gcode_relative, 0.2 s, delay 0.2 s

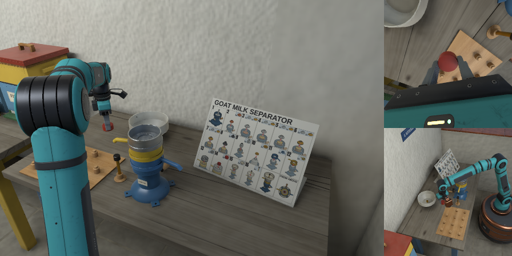R 687 415 149, 0 0 -100, -72 -69 0, 44. Camera -104 -332 724, 79 35 -50, 41 -91 0

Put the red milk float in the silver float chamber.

G91 G1 X-16.1 Y-34.5 Z26.3 A0.0 B0.0 C0.0 S34.2
